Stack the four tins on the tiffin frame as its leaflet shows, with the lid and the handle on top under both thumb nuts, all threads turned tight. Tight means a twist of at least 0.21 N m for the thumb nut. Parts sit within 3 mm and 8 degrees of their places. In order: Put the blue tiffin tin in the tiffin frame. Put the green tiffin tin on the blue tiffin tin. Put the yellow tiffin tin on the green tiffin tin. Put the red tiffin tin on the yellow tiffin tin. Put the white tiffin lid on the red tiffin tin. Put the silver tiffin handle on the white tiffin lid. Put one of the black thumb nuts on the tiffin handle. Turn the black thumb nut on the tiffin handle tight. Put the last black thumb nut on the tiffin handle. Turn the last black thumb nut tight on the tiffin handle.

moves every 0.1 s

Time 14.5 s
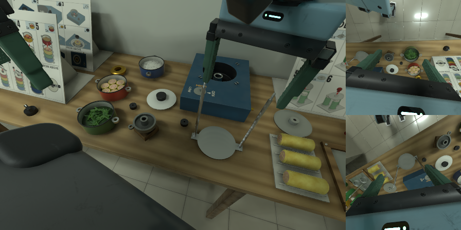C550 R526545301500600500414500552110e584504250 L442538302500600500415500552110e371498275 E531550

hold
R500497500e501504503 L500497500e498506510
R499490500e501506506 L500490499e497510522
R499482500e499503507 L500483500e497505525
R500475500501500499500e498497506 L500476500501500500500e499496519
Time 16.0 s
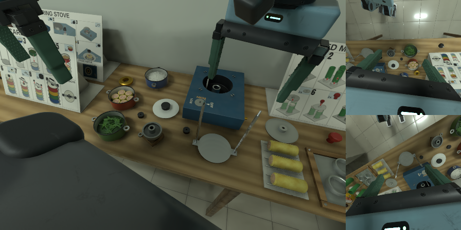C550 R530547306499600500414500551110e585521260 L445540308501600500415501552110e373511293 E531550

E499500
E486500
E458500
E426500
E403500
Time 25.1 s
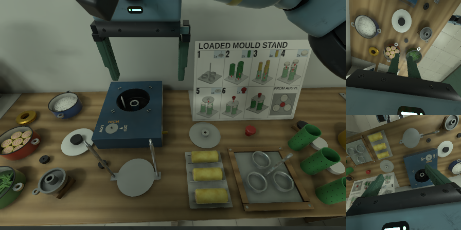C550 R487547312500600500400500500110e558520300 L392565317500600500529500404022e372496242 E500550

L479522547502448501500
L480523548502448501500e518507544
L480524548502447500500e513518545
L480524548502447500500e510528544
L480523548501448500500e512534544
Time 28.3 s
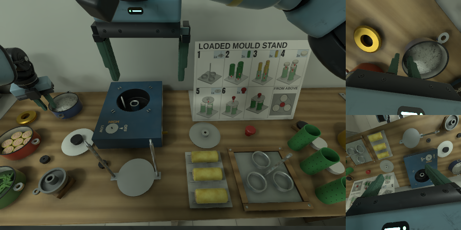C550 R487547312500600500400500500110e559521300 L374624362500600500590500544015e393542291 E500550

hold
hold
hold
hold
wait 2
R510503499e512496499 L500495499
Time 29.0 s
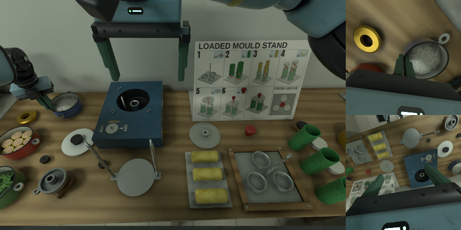C550 R487547312500600500400500500110e559521300 L374624362500600500590500544004e393542291 E500550

R522507499e526493498 L500488499
R539511498e545486493 L501475500
R553514496e558488489 L502465500
R562518495e564500487 L508461496500503499500
R564519495 L515460491500508499500
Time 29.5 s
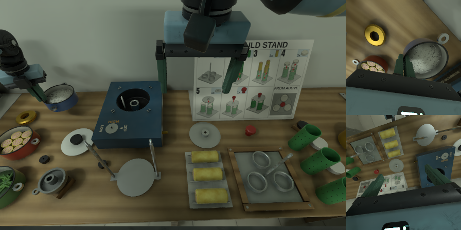C550 R513555310499600500400499500110e584517296 L376608360499600500591501540004e390532289 E500550

R564519496 L526464485500514499500e483465480
R563519496 L536469479499519499500e482469476
R563519496 L543469475500523499500
R565519496 L548469473500526499500
R563518495 L550470472499527499500
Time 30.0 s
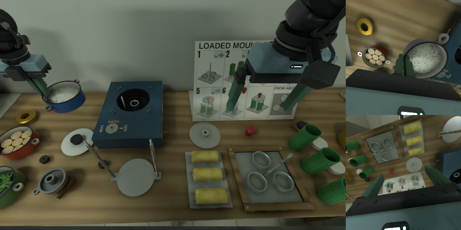C550 R548565308499600500400499500110e615528282 L397591348499600500600501500004e383513277 E500550

R558517496500500499500e542516462 L550470472499527499500
R545513497e530509468 L550470473499526499500
R530509498 L550470473499526499500e501484489
R515504499 L551470472499527498500e499491492
L550471472499527498500e501493495
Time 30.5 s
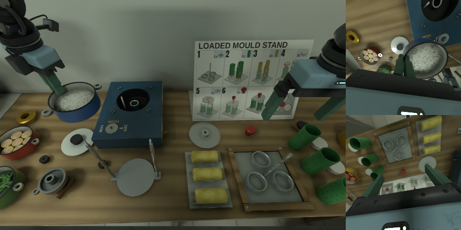C550 R565570307500600500400500500110e630533268 L424575332499600501588501452004e383502269 E500550

L550471473499527499500e508488498
L552471473498527499500e511490502
L553475472498527499500e512494507
L553481471499528499500e514495509
L552488471499528499500e516499514
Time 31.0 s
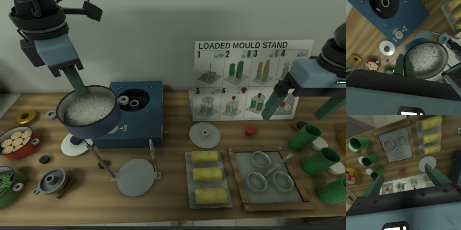C550 R565570307500600500400500500110e630533268 L452562317499600501552501414004e389497270 E500550

R500501500 L550494473498526499500e518501517
L539498479499520499500e518500514
L526499486499514499500e513500509
L513500493499507499500e506502506
L504499498
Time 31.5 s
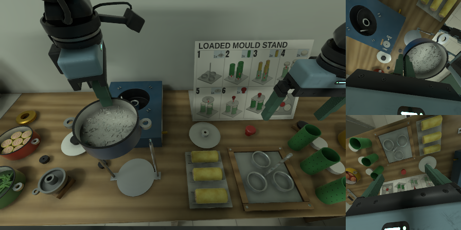C550 R565570307500600500400500500110e630533268 L466561308500600500527500404004e396498276 E500550

hold
hold
L501501499498500499500
L501504498
L501510498498499499500
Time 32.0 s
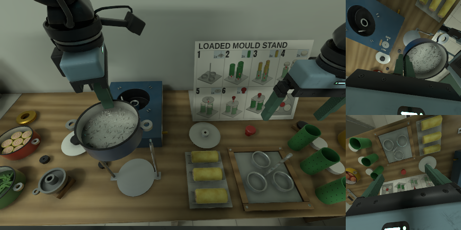C550 R565571307500600500400500500110e630533268 L467562308501600499527499404004e396498277 E500550

L500516497498498498500
L500522498
L500525499e496516509
L500524499e496522512
L500522499e497518509
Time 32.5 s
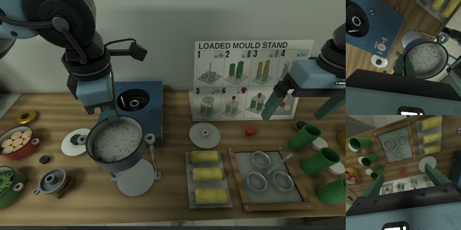C550 R565571307500600500400500500110e630533268 L467575307503600498528497404004e394505281 E500550

L500522500e500512507
L500526499e500514508
L500536499e498525512
L500545500e499530514
L500549500e504529514
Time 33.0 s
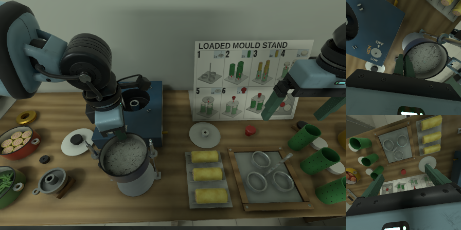C550 R565571307500600500400500500110e630533268 L467595307503600498529497404004e394516286 E500550

L500550500e504526512
L499550499500501500500e504526511
L499545499
L500535499e501530507
L500524500e498527504
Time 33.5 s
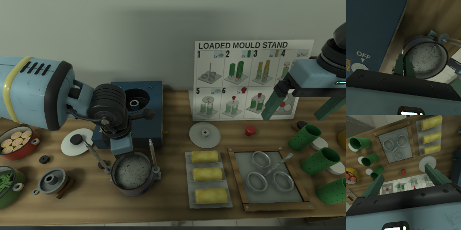C550 R565570307500600500400500500110e630533268 L467618307503600498528497404004e396531292 E500550

L499513500e497516501
L500505500
L500502500
L500501500
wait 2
L500502500500500500518
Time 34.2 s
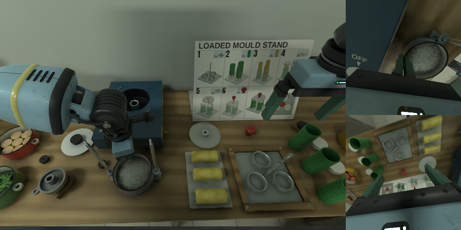C550 R565570307500600500400500500110e630533268 L467621307503600498528497404004e396535293 E500550

hold
hold
hold
hold
hold
L500495500
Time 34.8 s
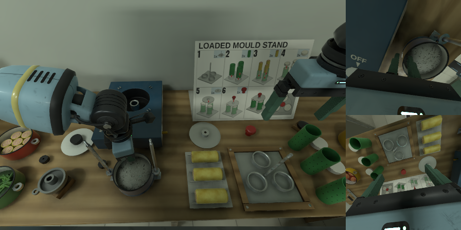C550 R565570307500600500400500500110e630533268 L467621307503600498529497404022e396535293 E500550

L500488500
L498476499
L494466499e490484491
L489455499500501500500e484479487
L485447498e482474481
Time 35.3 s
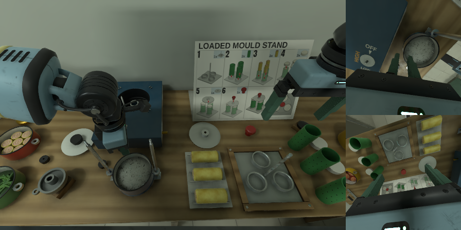C550 R565571307500600500400500500110e630533268 L464607307503600499528498404022e391528288 E500550

L481443498499502500500e481474478
L478444497499502501500e479478476
L472454497499502501500e476486474
L465468496499503500500e472494471
L456488495500504500500e469507469
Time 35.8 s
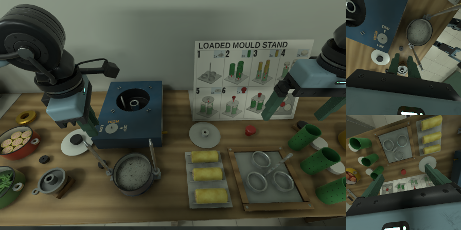C550 R565570307500600500400500500110e630533268 L450581306503600498524498403022e378518274 E500550

L450504495500505501500e466515466
L445517494499505501500e466523463
L443522494500505501500e469525460
L443525494500505501500e471529458
L443525494500505501500
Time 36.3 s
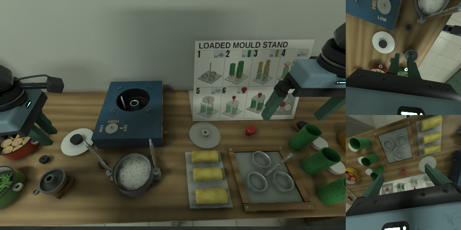C550 R565570307500600500400500500110e630533268 L421588303502600499514499401022e361530253 E500550

L443525494500505501500
L443525494500505501500
L443524494500505500500
L443524494500505500500
L446523495500505501500
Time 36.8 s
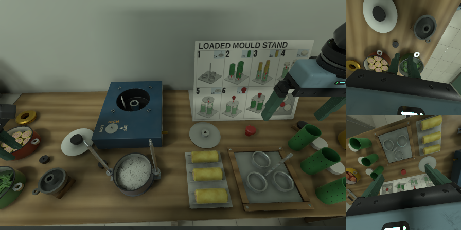C550 R565570307500600500400500500110e630533268 L389602300501600499505499400022e353542232 E500550

L452520496500505501500
L464515496
L476510497500502501500
L488505499
hold
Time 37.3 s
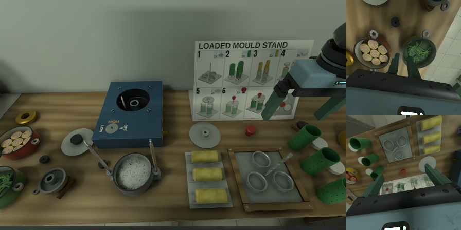C550 R565570307500600500400500500110e630533268 L372609298500600499499499400022e353546224 E500550

hold
hold
hold
L500504501
L500509501
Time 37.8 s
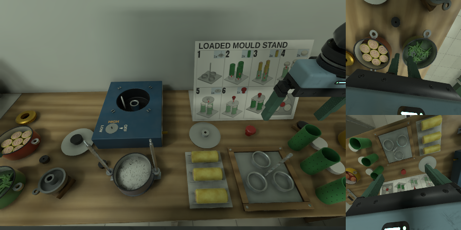C550 R565570307500600500400500500110e630533268 L372610299500600499500499400022e353546225 E500550

L498516500501500500500
L498521500
L498523499
L499521500
L500515500
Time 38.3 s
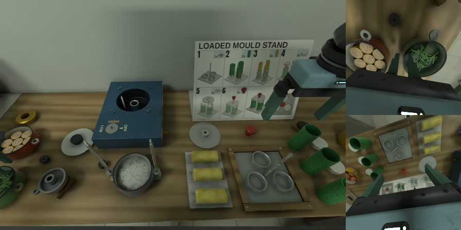C550 R565570307500600500400500500110e630533268 L371621298500600500500500400022e353547226 E500550

L500509500
L500504500
hold
hold
L500500500500500500478
hold
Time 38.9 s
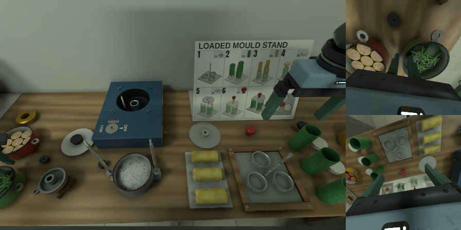C550 R565570307500600500400500500110e630533268 L371623298500600500500500400016e353547227 E500550

hold
hold
hold
hold
R509501503500503500500 L500493500
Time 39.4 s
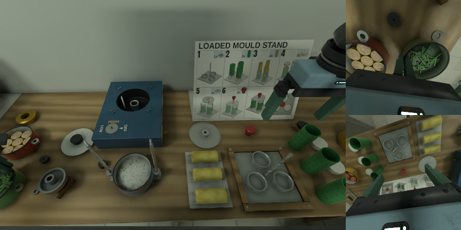C550 R565570308500600500400500500110e630533268 L371623298500600500500500400004e353547226 E500550

R521503506500507500460 L500485500
R536506510500512500460 L501471501
R549509513500517500460 L501458501
R558511515500520500460 L501448500
R561511517500521500460 L501445500
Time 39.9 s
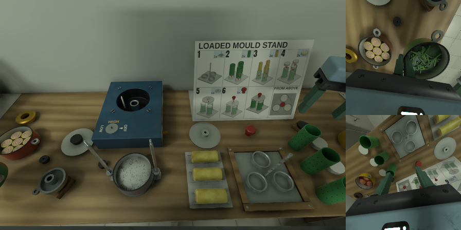C550 R589575315499600500404499529057e637538257 L371602299500600501500501400004e353547223 E500550

R562511517500522499460e510504480 L505446501
R562511517500522499472e507502484 L511449502
R562510518500522499500 L526456503
R562511518500522499500 L541464504500499500500
R562511518501522499500 L552472505
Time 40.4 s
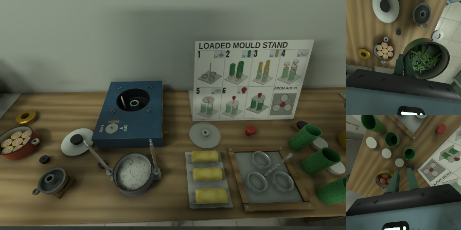C550 R623580324500600499424500565022e640540250 L385579300500600501501501400004e353541229 E500550

R562511518501522499500 L559476506e507477535
R562510518501521499500 L562478507
R561511518500521499500 L563480507499500500500
R555513517500519499500 L561479506500499500500
R547515515501517499500 L559480506e523471540
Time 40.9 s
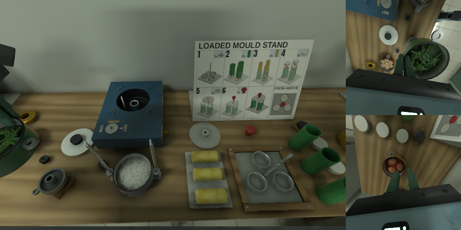C550 R654587333499600499454500589022e637541258 L417568303499600501501501400004e360526249 E500550

R534522511501512499500 L560480506e528471541
R521531507501508499500 L562481506500500500500e534470542
R511537505 L565485507500499500500e540471542
R504539502 L566491507e544475540
R500531501 L564495507e546480537
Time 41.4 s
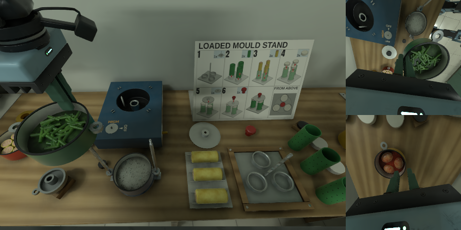C550 R663605336500600500464500593022e633546264 L451560306499600500502500400004e379511271 E500550

R499520500 L560497506500500499500
R499510500 L548499505
L533500503e527498518
L517500502e513505512
L506500501500499500500e504504505
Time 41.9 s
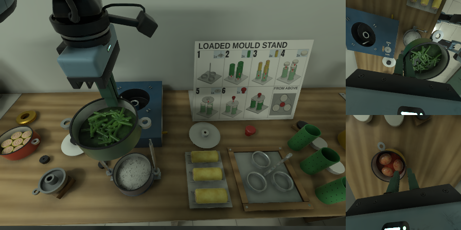C550 R663609336500600500463500593022e633549264 L470560308500600500502500400004e396507283 E500550

Le501501501
hold
hold
hold
R500504501 L500503501499501499500
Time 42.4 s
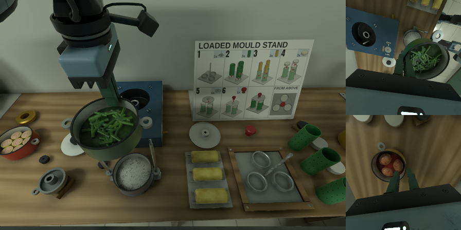C550 R663609336500600500463500593022e633549264 L470560308500600501503501400004e397507283 E500550

R499509502 L500507501
R498516503499501500500 L500514500498500500500
R499521504 L500520500498500500500
R499523503 L500525500
R499522502 L499526500499500499500
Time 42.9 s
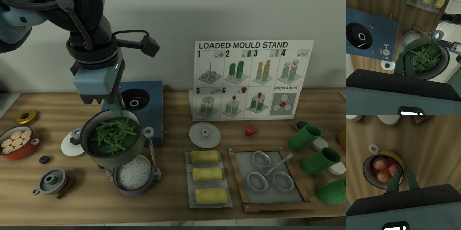C550 R662619337500600499464501593022e630553268 L470570308501600499502499400004e396510285 E500550

R500517500 L499525500e499514506
R500510500 L500522500e500513506
R501504500 L500523500e499512505
L500528499e500512505
L499537500e500518507
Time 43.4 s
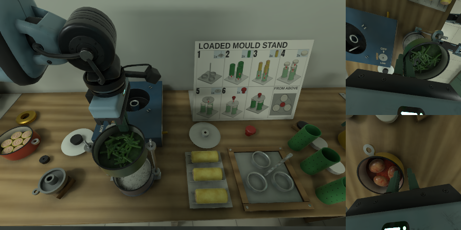C550 R662623338500600500464500593022e629555269 L470585308501600499502499400004e396517288 E500550

L499545500e502523509
L499547500e502526510
L499546500500501501500e501533509
L499535500e499529506
L499524500e501521504
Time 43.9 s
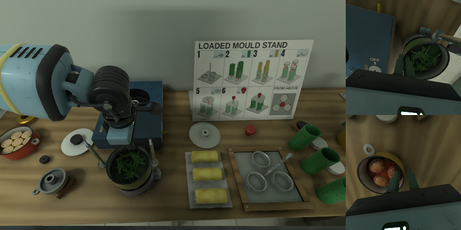C550 R662623338500600500464500593022e629555269 L470608308501600499502499400004e396532293 E500550

L499514500e501512502
L499508500e500508501
hold
hold
hold
R499500500500500500478 L499501500500501500518
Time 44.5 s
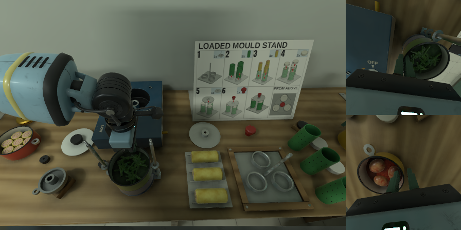C550 R662623338500600500464500593022e629555269 L470611308501600499502499400004e396536293 E500550

hold
R500500500
L500500500
hold
hold
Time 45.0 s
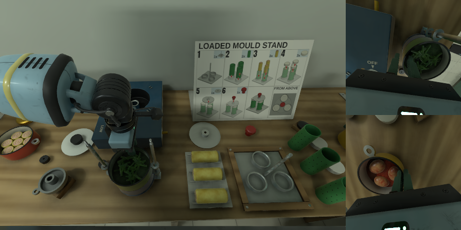C550 R662623338500600500464500593004e629555269 L470611308501600499502499400022e396536293 E500550

R501494500 L500495500
R500486500 L500488500
R500471500 L496478501
R500458500 L489470503
R499448500 L476466506e478486484
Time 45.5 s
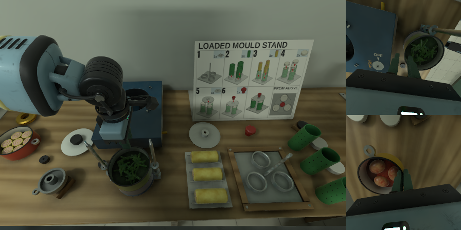C550 R662609338500600500464500593004e631550267 L466600309501600499501499400022e394531291 E500550

R499444500e502475498 L463467509e470491478
R498443500e500475501 L451475512499500500500e465495473
R495445499e499477501 L444484514499501500500e464499469
R485454498499501500500 L440492515e465505469
R473464497500502500500 L439495516500501501500e469507469
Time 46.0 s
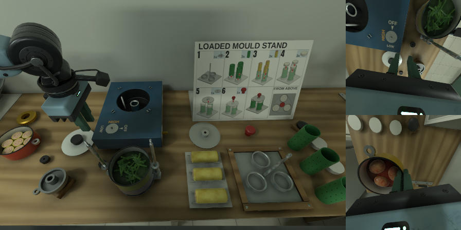C550 R658582337500600500465500594004e632539266 L438591317501600499500499400022e375530276 E500550

R460478494500502500500 L439499515e475508472
R449486492500502500500 L442498515500501501500e479506475
R441491492499503500500 L442498515e483507478
R437492492499503501500 L439498516500501500500
R435493491499503501500 L437497516
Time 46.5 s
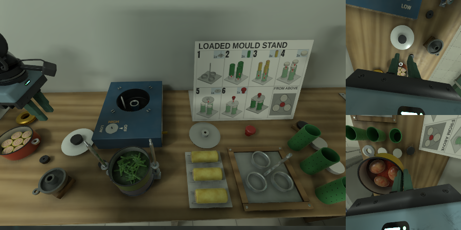C550 R628574333500600500470500595004e636538258 L405590325501600499499499400022e364533262 E500550

R434493490500503500500 L438496517
R434493490500503500500e496496507 L438497516500501501500e495504492
R434493491499503501500e493493513 L438498516500502501500e498504497
R433493491499503501500 L442502515e499502501
R433493491499503501500 L449505514501501501500e503503505
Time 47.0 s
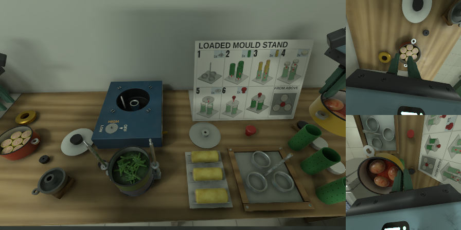C550 R593571327500600500476500597004e634535262 L372589334501600499497499400022e362534258 E500550

R434492491500503500500 L463515511e502503505
R434493491499503500500 L478527507e502504505
R433492491499503501500 L490535504e502505505
R433492491500503501500 L497537502e502504505
R433492490500503501500 L499530501e502503504
